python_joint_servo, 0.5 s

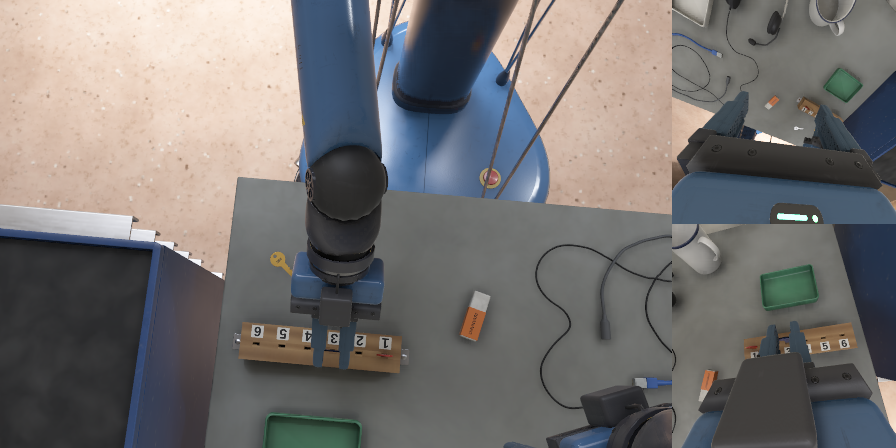R joints -11 -14 92 -15 -31 20, 486 -170 890, 73 0 -68, 0 -100 0, 18. L joints -21 23 93 0 -113 -139, 541 41 1076, 6 -3 -100, 34 -94 5, 94. Torso joints 845. Camera 477 -168 1627, -19 -2 -98, -9 100 0
right.servo_j([-0.185, -0.252, 1.599, -0.262, -0.548, 0.348])
right.gripper.move(0.018)
left.servo_j([-0.360, 0.406, 1.628, 0.004, -1.968, -2.430])
left.gripper.move(0.094)
torso.move(0.845)

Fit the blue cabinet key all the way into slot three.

right.servo_j([-0.191, -0.243, 1.566, -0.275, -0.527, 0.367])
right.gripper.move(0.000)
